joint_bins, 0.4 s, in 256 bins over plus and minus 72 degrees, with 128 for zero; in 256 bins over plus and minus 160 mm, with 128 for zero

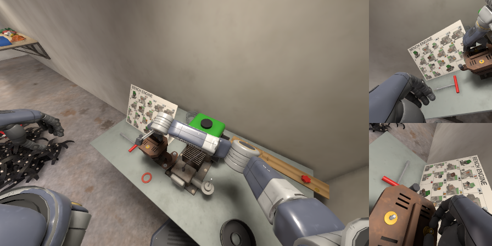R joints -12 60 -65 72 30 -71 26, 495 182 186, 10 -10 -99, 70 72 0, 4, tips 18 33 106, 18 60 108, 7 43 69, -9 40 62, -21 40 56. L joints 97 69 -32 110 91 -114 -6, 297 436 412, 0 -1 -100, -99 17 0, 35, tips 15 -22 124, 21 -72 126, 4 -72 125, -13 -73 121, -28 -74 110. Torso joints 601. Base. Head 5 47. Camera 112 9 722, 68 5 -73, 8 -100 0

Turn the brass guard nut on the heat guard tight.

135 134 131 111 190 141 29 3 128 131 127 128 126 128 128 129 132 127 129 131 128 128 131 128 128 128 128 128 128 128 94 128 128 128 128 128 128 128 128 128 128 128 128 128 128 128 128 128 128 128 128 128
